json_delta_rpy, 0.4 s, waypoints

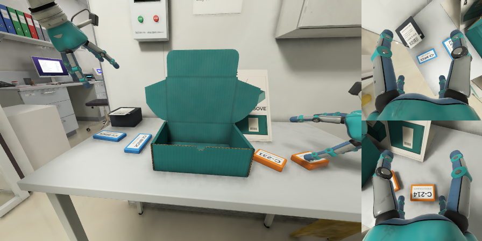R 519 -335 888, 76 29 -58, -13 -80 -58, 126, tips 0 -73 123, 72 0 123, 0 72 123, -72 0 123. L 576 327 1060, 56 -12 -82, 8 -98 20, 126, tips 0 73 123, 73 0 123, 0 -73 123, -73 0 123. Base. Head 6 21. Camera 170 9 1051, 93 9 -35, 10 -100 0

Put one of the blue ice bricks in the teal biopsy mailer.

{"right": {"position": {"x": -0.5, "y": 0.1, "z": -0.2}, "rotation": {"roll": -0.2, "pitch": -0.1, "yaw": 0.6}, "ring": {"ring_x": 0.1, "ring_y": 0.0, "ring_z": 0.0}}, "left": {"position": {"x": 14.4, "y": -5.8, "z": -69.3}, "rotation": {"roll": -3.5, "pitch": 6.6, "yaw": 15.1}}, "base": {"forward": -0.2, "left": 0.0, "turn_left": 0.0}, "head": {"pan": 0.6, "tilt": 0.2}}
